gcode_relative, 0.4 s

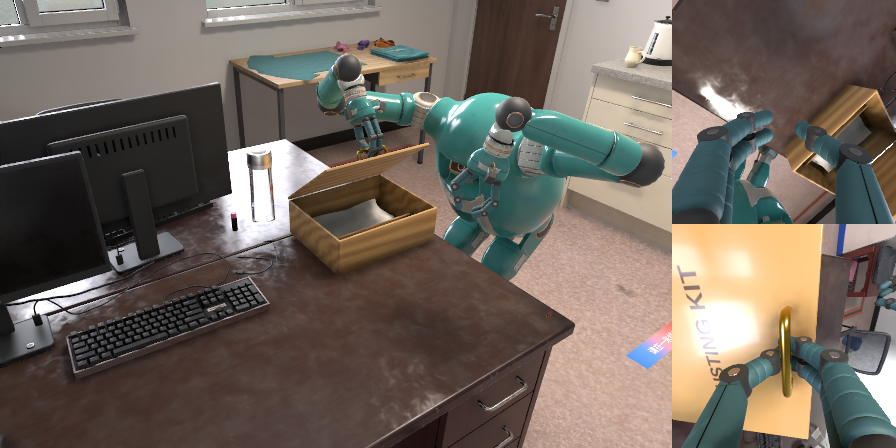R 496 -7 277, 0 51 -86, 0 86 51, 0, tips 0 -1 144, 12 2 146, -12 3 145. L 454 304 244, 17 -19 -97, 64 -73 26, 23, tips 0 21 145, 12 -20 146, -12 -20 146. Base. Camera 1295 991 810, -49 -71 -51, -83 56 1

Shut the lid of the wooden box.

T1 G91 G1 X-0.1 Y19.9 Z-22.6 A-6.5 B0.0 C0.0 S0.0
T2 G91 G1 X0.0 Y0.0 Z0.0 A0.0 B0.0 C0.0 S23.7
